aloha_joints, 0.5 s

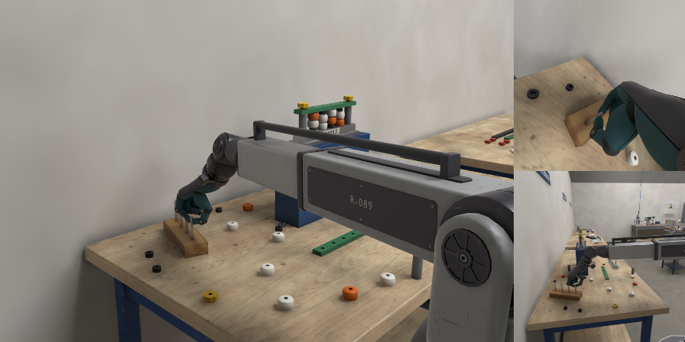R joints 30 86 217 20 -54 -34, 764 -339 70, 0 0 -100, 100 -6 0, 0, tips 18 38 103, 20 56 103, 6 35 83, -9 30 75, -17 31 66. Torso joints 670. Base. Camera 37 550 526, 50 -82 -27, -85 -52 0
[0.524, 1.499, 0.217, 0.346, -0.934, -0.592, 0.00, 0.018, 0.038, 0.103, 0.020, 0.056, 0.103, 0.006, 0.035, 0.083, -0.009, 0.030, 0.075, -0.017, 0.031, 0.066, 0.670, 0.000, 0.000, 0.000]

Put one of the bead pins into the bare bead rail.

[0.524, 1.530, 0.216, 0.338, -0.963, -0.580, 0.00, 0.018, 0.040, 0.102, 0.020, 0.053, 0.102, 0.006, 0.032, 0.076, -0.008, 0.029, 0.069, -0.017, 0.031, 0.061, 0.670, 0.000, 0.000, 0.000]
